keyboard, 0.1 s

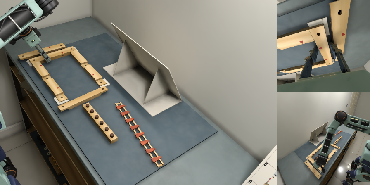R -407 938 1244, 32 91 25, -60 0 80, 52. Base. Camera 974, 7 68 73, 99 -10 0

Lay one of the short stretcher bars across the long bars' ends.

> r4
